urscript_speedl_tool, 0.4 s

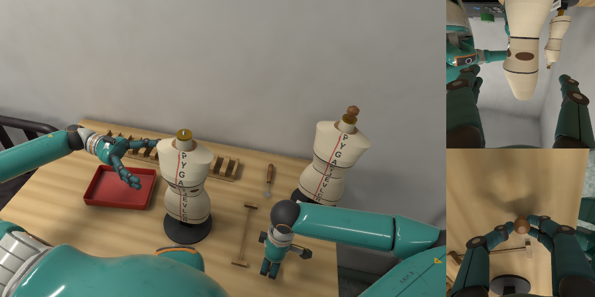R 166 797 371, 1 100 1, -35 1 -94, 19, tips 0 -18 145, 12 18 146, -12 18 146. L -161 589 540, 94 0 -35, 35 -1 94, 126, tips 0 75 145, 12 -74 147, -12 -74 147. Base. Camera 834, 3 70 71, 100 -5 0

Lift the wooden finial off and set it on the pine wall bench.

speedl(in_tool([0.000, -0.002, 0.023, 0.00, 0.00, 0.00]), a=5) # right
rq_move(246) # right
set_thumb([0.000, 0.000, 0.000]) # right
set_index([0.000, 0.000, 0.000]) # right
set_middle([0.000, 0.000, 0.000]) # right
speedl(in_tool([0.000, 0.000, 0.000, 0.00, 0.00, 0.00]), a=5) # left
rq_move(0) # left
set_thumb([0.000, 0.000, 0.000]) # left
set_index([0.000, 0.000, 0.000]) # left
set_middle([0.000, 0.000, 0.000]) # left
set_base([0.000, 0.000, 0.000])
